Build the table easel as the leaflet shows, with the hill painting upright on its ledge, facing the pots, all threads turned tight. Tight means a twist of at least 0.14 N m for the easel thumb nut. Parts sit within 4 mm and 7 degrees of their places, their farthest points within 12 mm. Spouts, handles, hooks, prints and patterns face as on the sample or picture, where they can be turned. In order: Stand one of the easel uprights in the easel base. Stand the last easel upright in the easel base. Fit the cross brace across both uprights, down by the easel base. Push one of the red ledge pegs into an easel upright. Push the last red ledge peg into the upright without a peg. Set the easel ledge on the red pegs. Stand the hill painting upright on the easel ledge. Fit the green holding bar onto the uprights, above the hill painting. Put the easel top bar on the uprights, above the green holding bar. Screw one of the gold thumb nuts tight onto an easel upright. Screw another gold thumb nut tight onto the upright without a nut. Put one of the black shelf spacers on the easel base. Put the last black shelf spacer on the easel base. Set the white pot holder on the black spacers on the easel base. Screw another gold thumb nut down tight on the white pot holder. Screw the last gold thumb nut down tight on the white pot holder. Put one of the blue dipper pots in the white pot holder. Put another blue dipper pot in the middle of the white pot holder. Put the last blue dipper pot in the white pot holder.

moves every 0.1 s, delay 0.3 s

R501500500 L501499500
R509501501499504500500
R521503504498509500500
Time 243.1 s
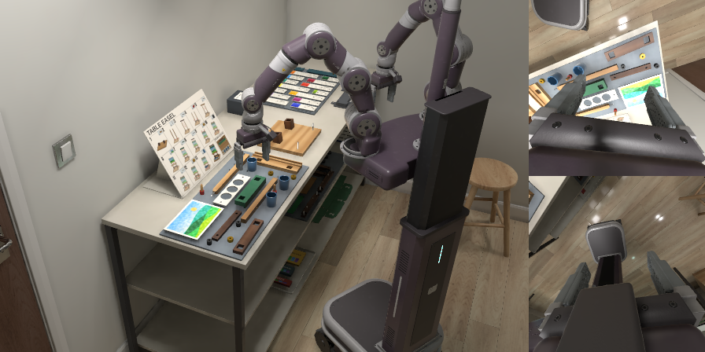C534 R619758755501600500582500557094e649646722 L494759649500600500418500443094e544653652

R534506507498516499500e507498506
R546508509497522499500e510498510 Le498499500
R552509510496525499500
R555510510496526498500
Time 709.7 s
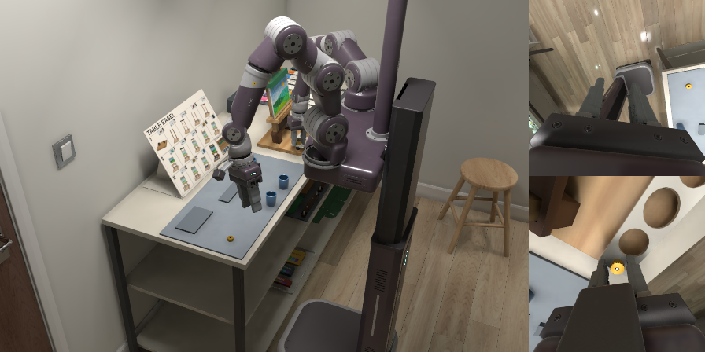C534 R541820783499600500584501555031e554699757 L495744567519596481442526577040e518628591

R501499500500448500500
R501499499500447499500
R501499499501447500500
R500499499501447500500
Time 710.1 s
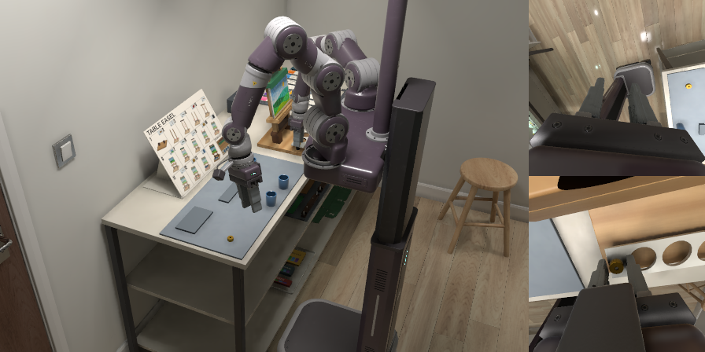C534 R541820783499600500520500598031e555699757 L495744567519596481442526577040e518628591

R501499499501448500500
R501499499501448500500
R501499499501447500500
R501499499500447500500
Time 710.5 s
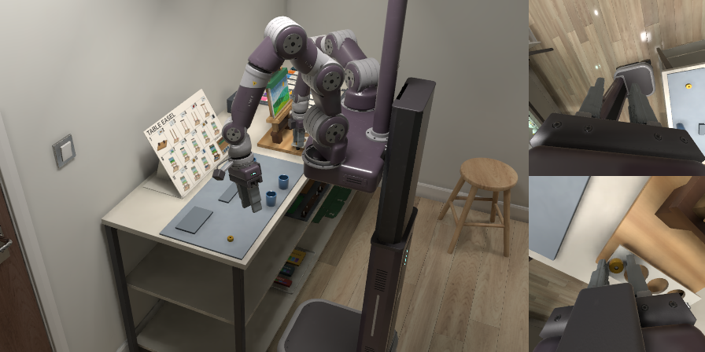C534 R541820783500600500445500583031e554699757 L495744567519596481442526577040e518628591

R501499500500448500500
R500499500501463500500
R500499499501484500500
R501499499
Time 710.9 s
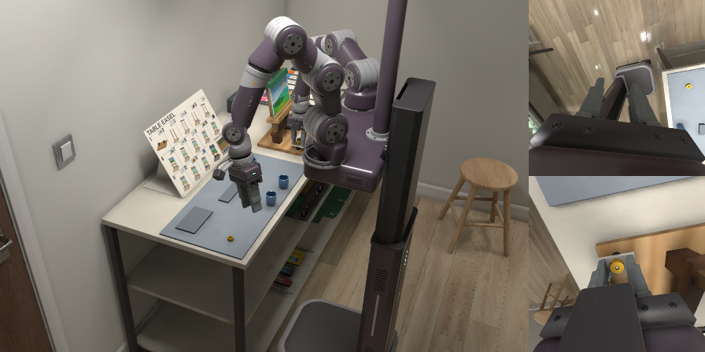C534 R541820783500600500402500520031e555699757 L495744567519596481442526577040e518628591

R501499499500500500481
hold
hold
hold
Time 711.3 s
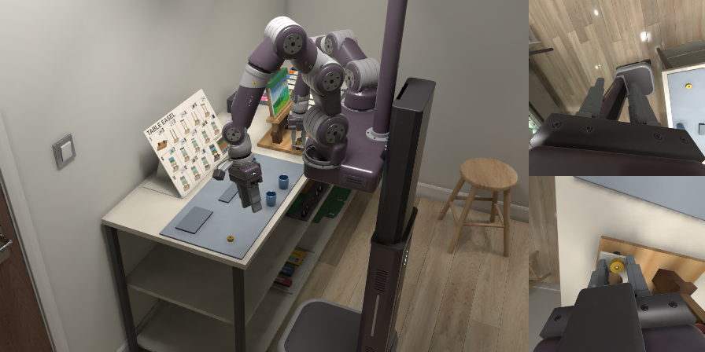C534 R541820783500600500400500496031e554699757 L495744567519596481442526577040e518628591

R501499500500501500500
R501499500500516500500
R501499500500538500490
R501499500499551500500
R500499500499554501500
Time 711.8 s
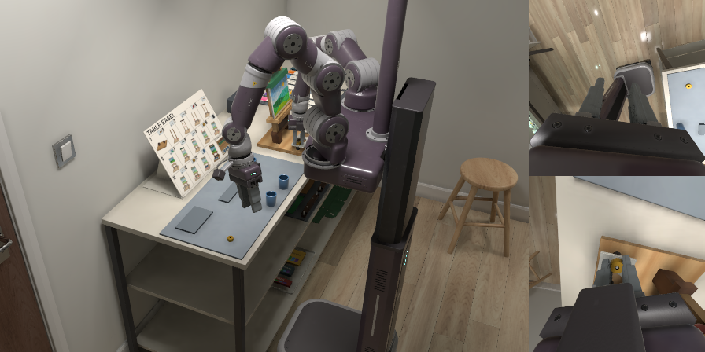C534 R541820783500600500400500499020e554699757 L495744567519596482442526577040e518628591

R500499500500555501500
R500499500500555500500
R500499500500555500500
R500499500500556501500
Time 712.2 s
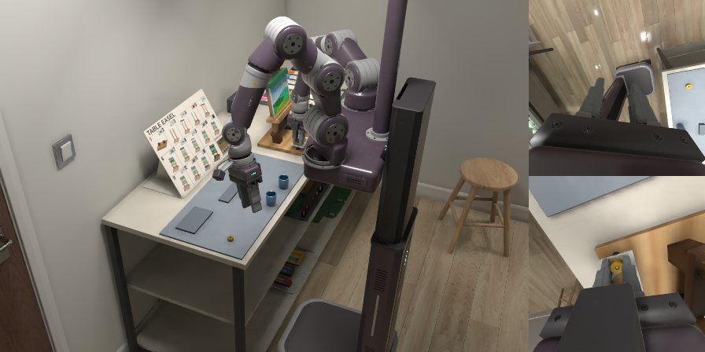C534 R541820783500600500426500567019e554699757 L495744567519596482442526577040e518628591

R500499500500555501500
R500499500499555501500
R500499500499555501500
R500499501500555500500
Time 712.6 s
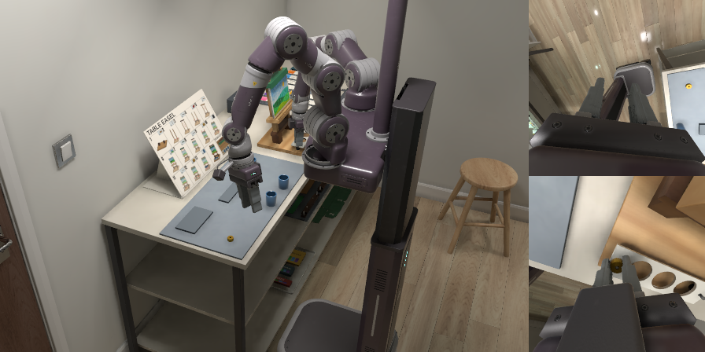C534 R541820783500600500499500600019e554699757 L495744567519596482442526577040e518628591

R500499501500555500500
R500499501500556501500
R500499501500556501500
R500499501500555501500
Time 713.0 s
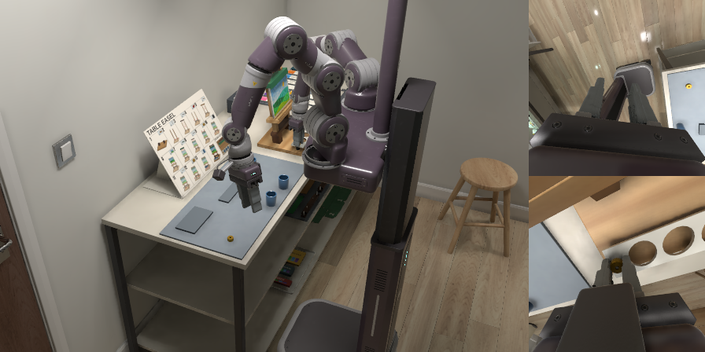C534 R541820783500600500572500569019e554699757 L495744567519596482442526577040e518628591

R500499501500555501500
R501499501500555501500
R501499501500547501500
R501499501500535501500
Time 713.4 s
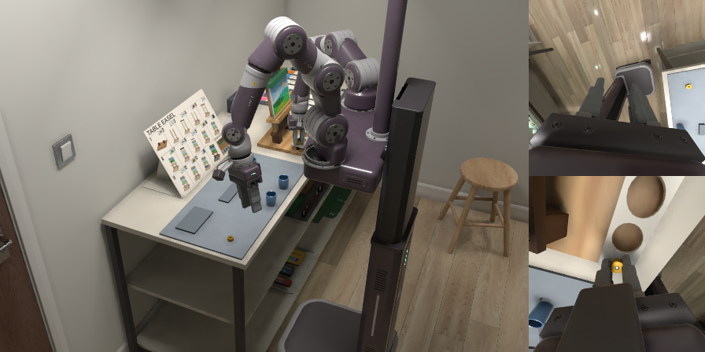C534 R541821783500600500600500494019e554699757 L495744567519596482442526577040e518628591

R501499501500529501500
R501499501500527501500
R501499501500526501500
R501499501500527500500
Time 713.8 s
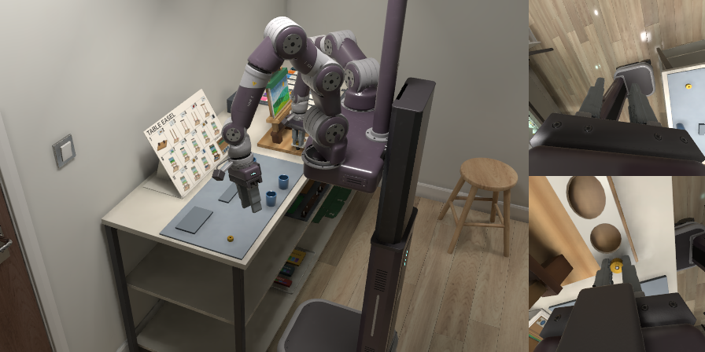C534 R541821783500600500577500436019e554699757 L495744567519596482442526577040e518628591

R501499501500522500500
R501499500500491500500
hold
hold
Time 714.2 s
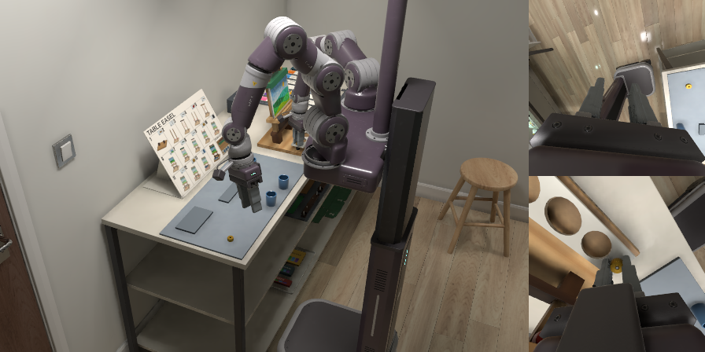C534 R541821783500600499547499412020e554699757 L495744567519596482442526577040e518628591

hold
hold
R501499499500503500500
R500499499500507500500
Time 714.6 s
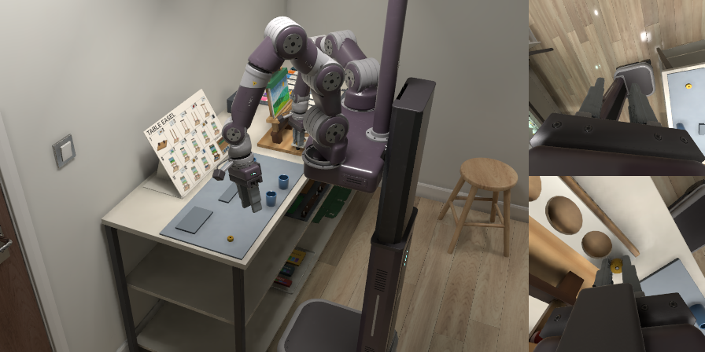C534 R541821783500600499557499418019e554699757 L495744567519596482442526577040e518628591

R500499499500510500500
R500499499500510500500
R501499500500507501500
hold
hold
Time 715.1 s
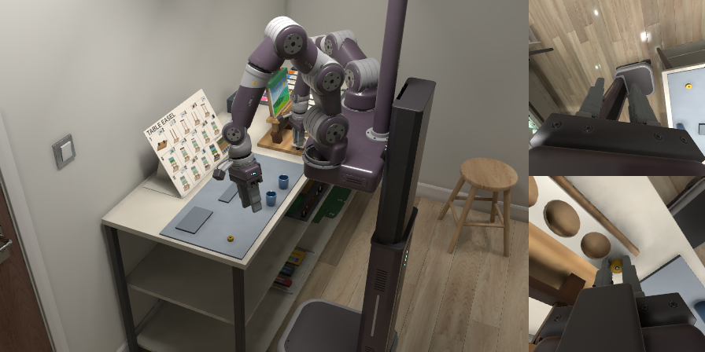C534 R541821783500600499549499413019e554699757 L495744567519596481442526577040e518628591

hold
R501499499501501500514
hold
hold
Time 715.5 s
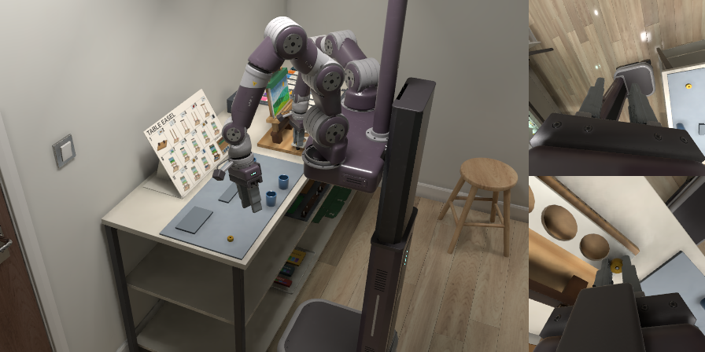C534 R541821783499600499546499411020e554699758 L495744567519596482442526577040e518628591

hold
R500494499
R500485499
R501480499499499500500
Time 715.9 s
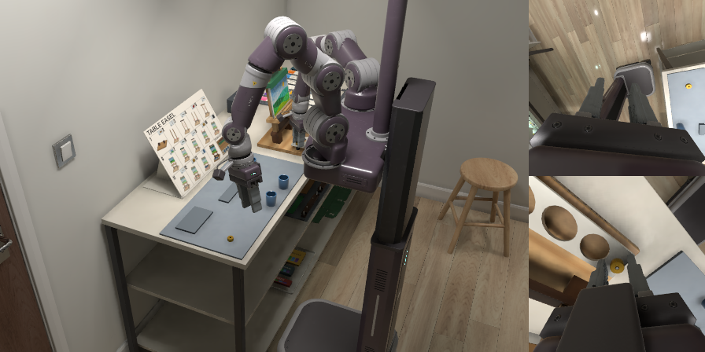C534 R541821783499600500545500411034e554699757 L495744567519596481442526577040e518628591

R501479499499498500500
R501485499
hold
R501498500
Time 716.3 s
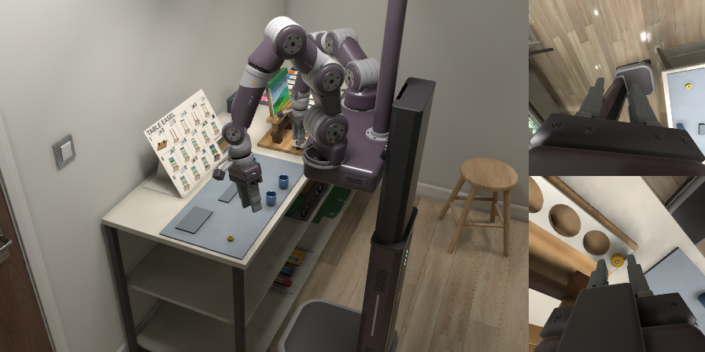C534 R541815783499600499546500411034e555692757 L495744567519596481442526577040e518628591

hold
hold
B500504500
B499517501
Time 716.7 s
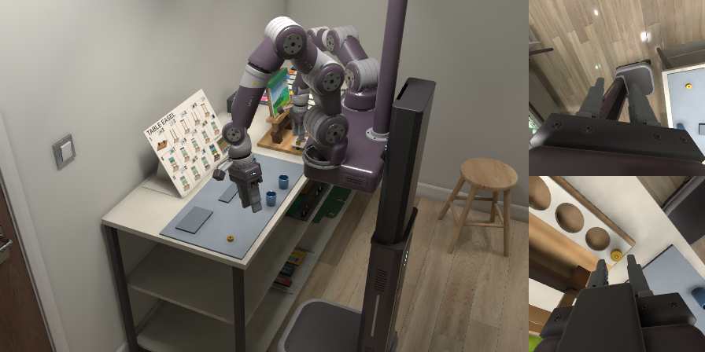C534 R541812783499600499547499412034e555691757 L495744567519596481442526577040e518628591

B498532502
R499496494501500500500 B498541502
B498540502
B499529502
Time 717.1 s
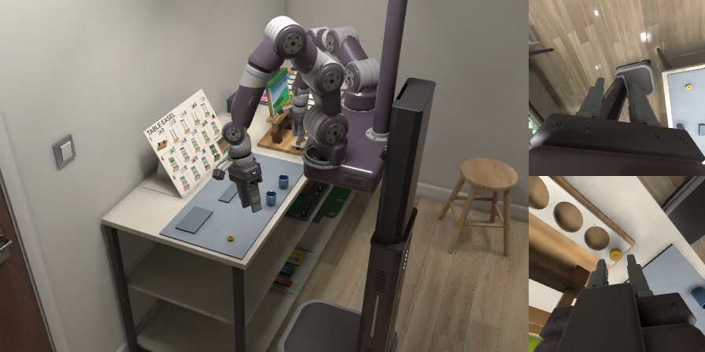C534 R540813780499600498547499412034e552691751 L494743564519596481442527577040e515629584

B499513501
hold
hold
hold
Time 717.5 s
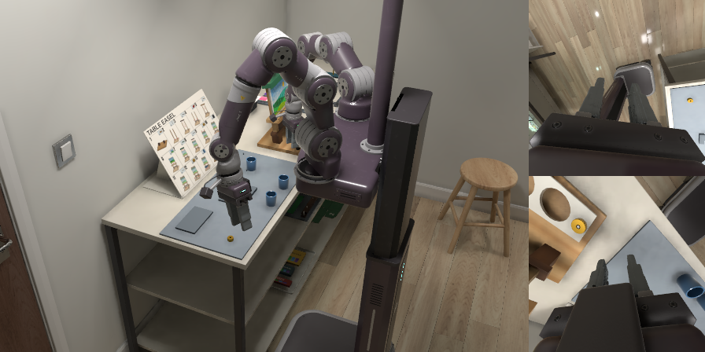C534 R532811762499600500548500412034e547691739 L488745545520596483442526577040e511628573

hold
hold
hold
hold
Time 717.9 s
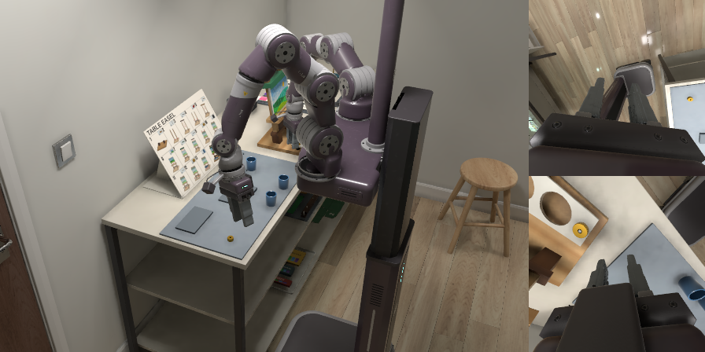C534 R534813766499600499547499412034e547691739 L490743550519596481442527577040e511628573

hold
hold
R496497489500492500526
R490493476500484500500
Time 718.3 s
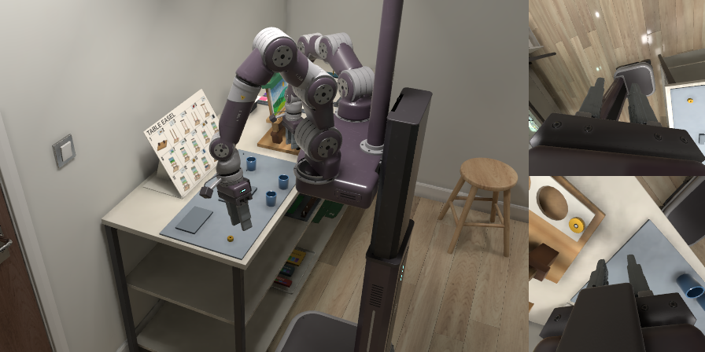C534 R533812764499600499547500412034e547691739 L489744548519596482442526577040e511628573

R486490465500477500500
R483489459501473500500
R482490457500471500500
R482490457500470501500
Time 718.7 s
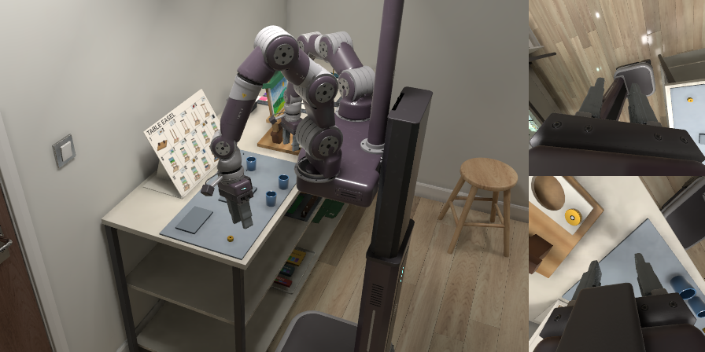C534 R531810759499600499561500421060e543687735 L489744549519596482442526577040e511628573

R482491457500470501500
R482492458500470500500
R483494461499472500500
R485496465499476500500
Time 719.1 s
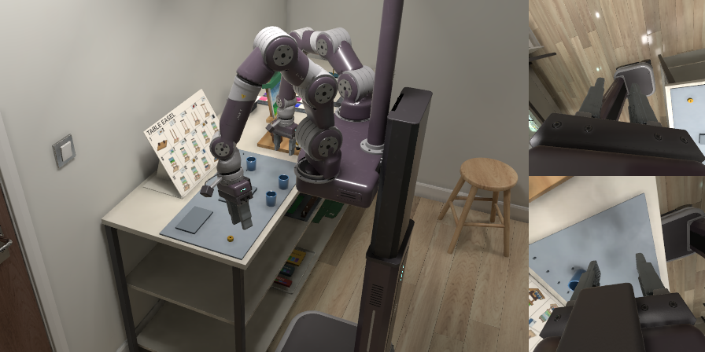C534 R523806740499600500589501454060e534680725 L489744549519596482442526577040e511628573

R489498475499483500500
R493499483499488500500
R493499482500487500500
R490498476500483501500
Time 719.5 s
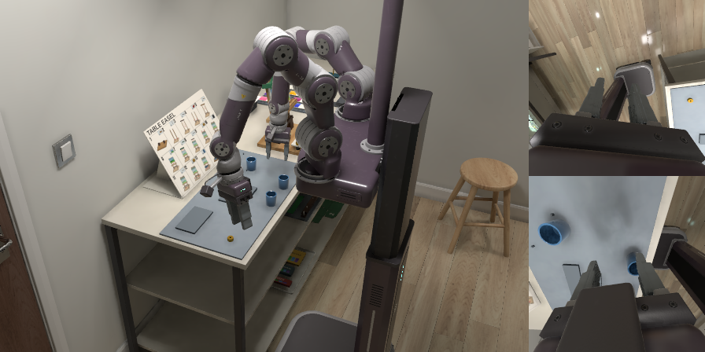C534 R517804726499600500599501487060e529678717 L489744549519596482442526577040e511628573

R486499468500478501500
R482500461500473500500
R482500457500470500500
R482500458500471500500
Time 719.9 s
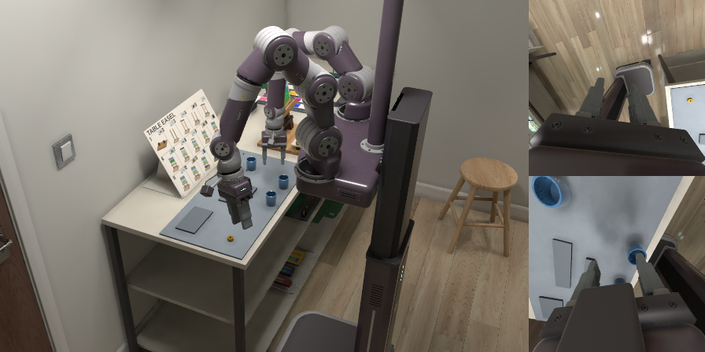C534 R512804716499600499599501513060e523678707 L489744549519596482442526577040e511628573

R483501461500473500500
R485501466499476500500
R489500476499482501500
R492499483500488501500
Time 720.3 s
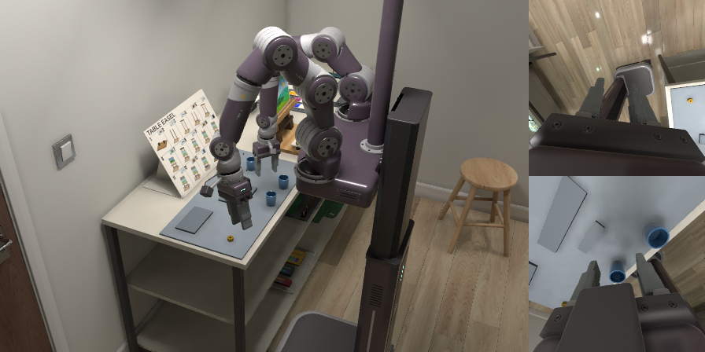C534 R506804700500600500587500549060e518678696 L489744548519596482442526577040e511628573

R493500482500488500500
R491501477500484500500
R487501470500479500500
R486501467500477500500
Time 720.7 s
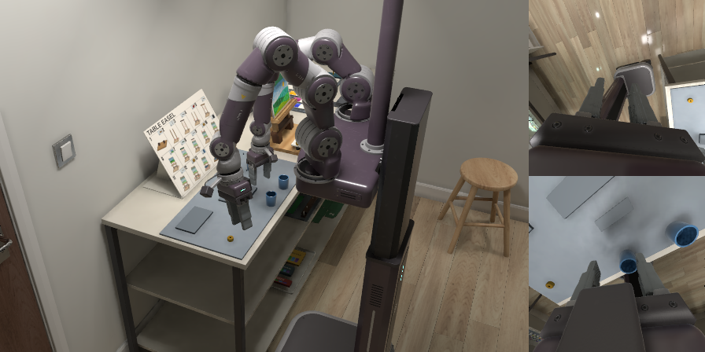C534 R501805688500600500569500572060e514679685 L489744548519596482442526577040e511628573

R490501473499481500500
R493501481499487501500
R493502484499488501500
R492502481500485500500
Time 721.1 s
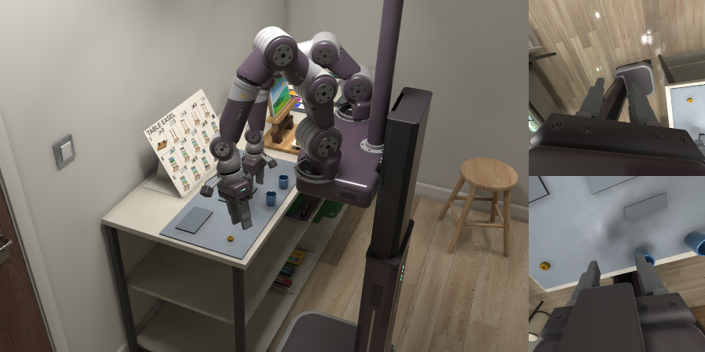C534 R495806676500600500544500590060e512680674 L489744548519596482442526577040e511628573

R489504473500480500500
R487506466500477501500
R489505471500481501500
R492503480500486500500
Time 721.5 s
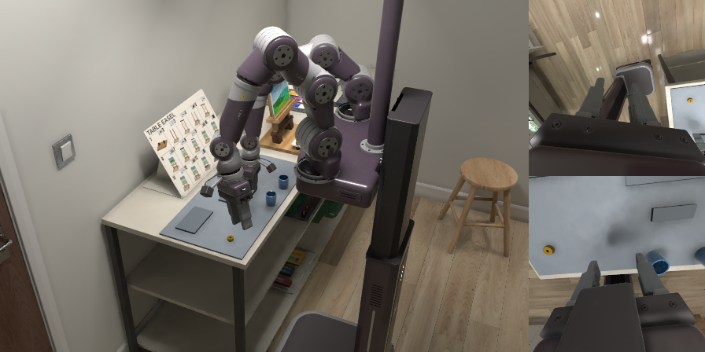C534 R491807667500600500524500597060e511683667 L489744549519596482442526577040e511628573

R494503484499488500500
R494504483499487500500
R490507475500482501500
R485510465500476501500
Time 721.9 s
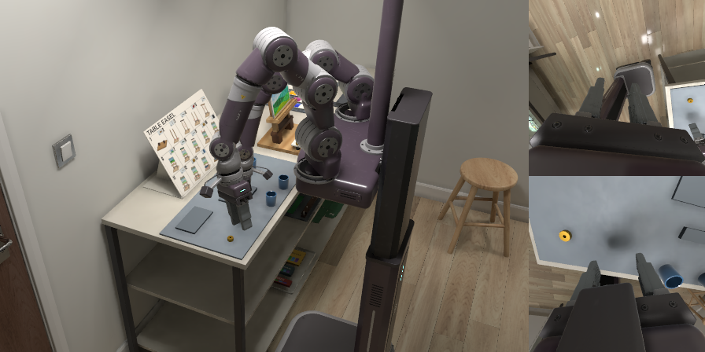C534 R486809656500600500497500600060e510687660 L489744548519596482442526577040e511628573

R484511460500472500500
R484511461500472500500
R487509469499478501500
R492506479499484501500
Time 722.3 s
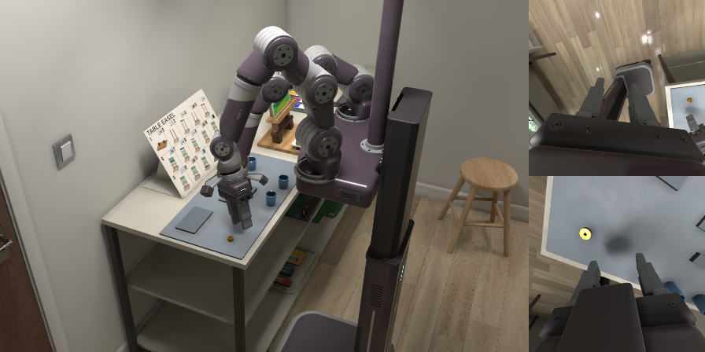C534 R481813644500600500468500595060e510694651 L489744548519596482442526577040e511628573

R496503489499491501500
hold
hold
hold
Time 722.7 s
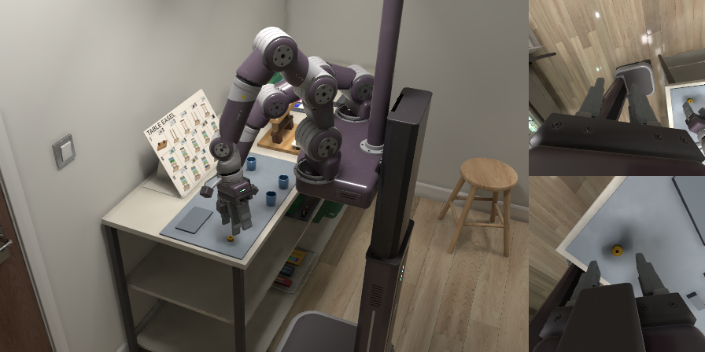C534 R476817632500600500441500581060e510700645 L489744548519596482442526577040e511628573

hold
hold
R501499501
hold
R501499501
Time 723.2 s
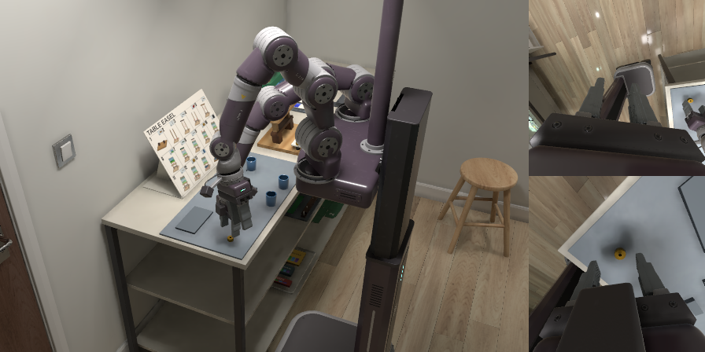C534 R476817631500600500440500580060e510700645 L489744548519596482442526577040e511628573

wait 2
R501504502500500500478
R501509504
R502512504
R502513503500500500500
R502514502
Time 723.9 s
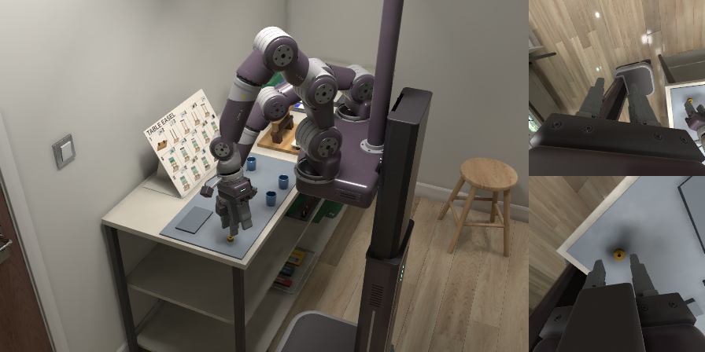C534 R476819632500600500440500580038e510702646 L489744548519596482442526577040e511628573

R501513502
R500512501
R501511501500500500500
R501506500
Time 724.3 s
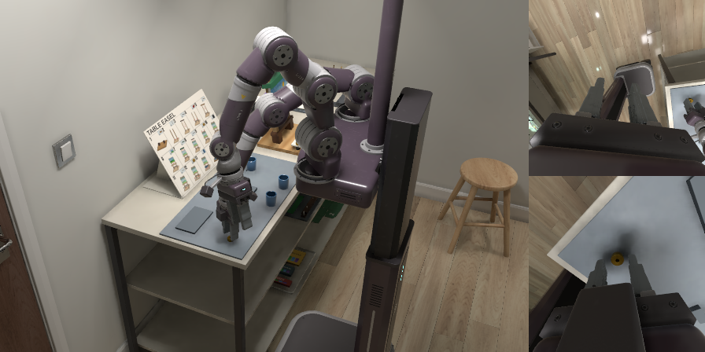C534 R476825633500600500440500580038e510709646 L489744548519596482442526577040e511628573

hold
R501499500
R502499501500500500462
hold
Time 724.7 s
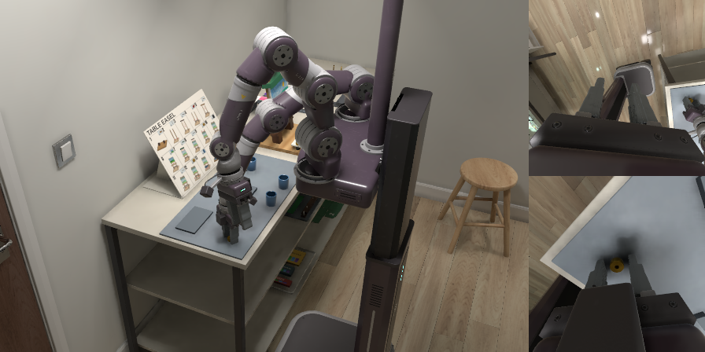C534 R476829633500600500440500580038e511712647 L489744548519596482442526577040e511628573

hold
hold
R501498500
R501492500
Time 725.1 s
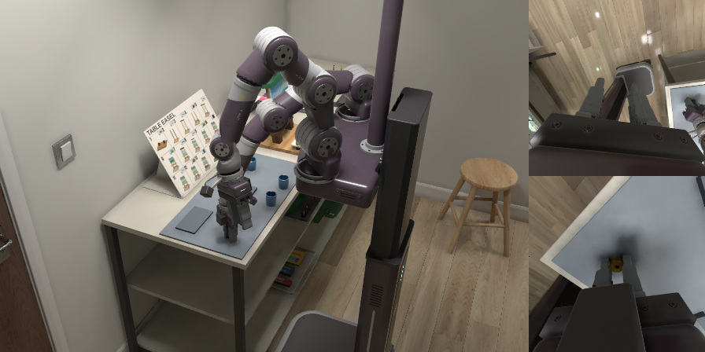C534 R476829633501600500440500580021e511712647 L489744548519596482442526577040e511628573

R501485500
R501480501
R501478501
R501481501
R502486500
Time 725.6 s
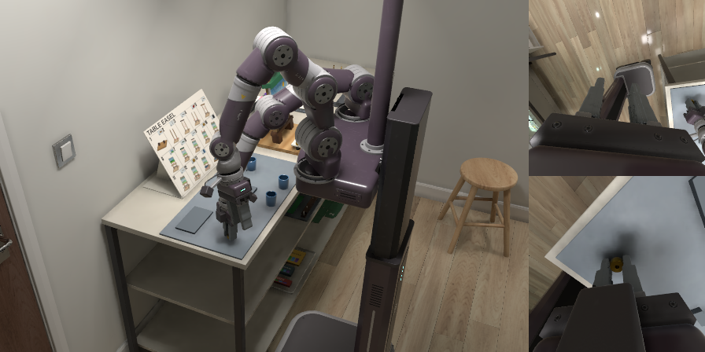C534 R476823633500600500440500580021e510706646 L489744548519596482442526577040e511628573

R502492500
hold
hold
hold
